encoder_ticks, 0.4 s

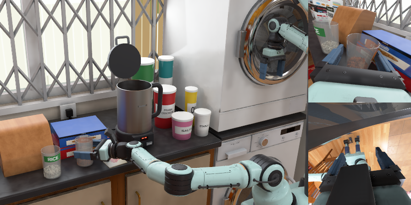R joints -94 16 -87 65 -5 107 5, 286 -173 312, 0 0 -100, 0 -100 0, 94. L joints 84 64 90 89 7 -50 94, 451 663 64, 69 72 -11, 72 -69 0, 94. Torso joints 252. Camera -896 1090 813, 81 -46 -36, -48 -88 2
978,2230,1058,2782,1989,3271,2100,94,3007,2777,3074,3057,2133,1479,3120,94,252

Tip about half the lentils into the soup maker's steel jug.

979,2231,1059,2782,1989,3271,2099,94,2993,2782,3068,3030,2123,1493,3118,94,252
